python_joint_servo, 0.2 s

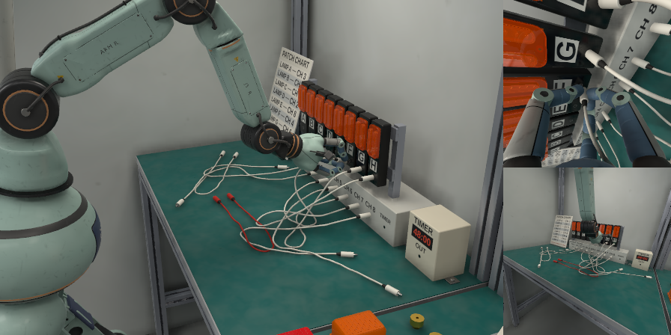R joints 4 47 106 -12 -44 -157, 676 -9 135, 89 9 -45, -45 27 -85, 3, tips 0 -14 143, 4 5 143, -4 8 144. Torso joints 280. Base. Camera 24 -1136 681, 32 86 -40, 94 -35 -2
arm.servo_j([0.064, 0.823, 1.846, -0.216, -0.774, -2.737])
arm.gripper.move(0.003)
arm.move_thumb(0.000, -0.014, 0.143)
arm.move_index(0.004, 0.005, 0.143)
arm.move_middle(-0.004, 0.008, 0.144)
torso.move(0.280)
base.move(0.000, 0.000, 0.000)

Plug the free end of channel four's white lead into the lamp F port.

arm.servo_j([0.062, 0.838, 1.808, -0.218, -0.753, -2.731])
arm.gripper.move(0.007)
arm.move_thumb(0.000, -0.001, 0.136)
arm.move_index(-0.015, -0.009, 0.128)
arm.move_middle(0.015, -0.008, 0.128)
